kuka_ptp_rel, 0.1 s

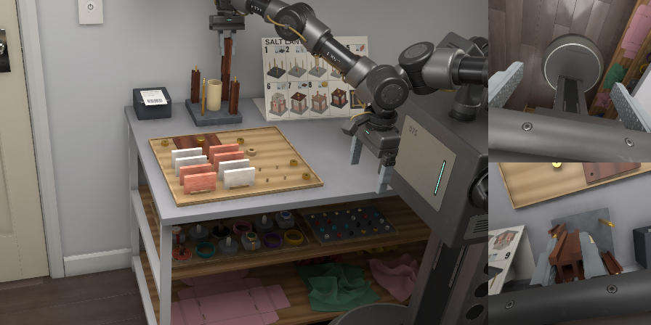R joints -48 137 -33 29 -42 106 -4, 422 -738 265, 1 26 -97, 100 -2 0, 25. L joints 161 15 -122 117 -45 56 -164, 370 112 307, 0 0 -100, 0 -100 0, 110. Torso joints 570. Base. Camera 1037 1042 982, -32 -79 -52, -94 33 8

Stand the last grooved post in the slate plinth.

R: PTP_REL {A1 -0.49, A2 -0.08, A3 0.22, A4 -0.56, A5 0.41, A6 0.26, A7 0.49}
R: GRIP(16.4)
L: PTP_REL {A1 -0.20, A2 -0.13, A3 -0.21, A4 -0.26, A5 -0.02, A6 -0.01, A7 -0.28}
SET_base({forward 3.2, left 0.0, turn_left 0.01})
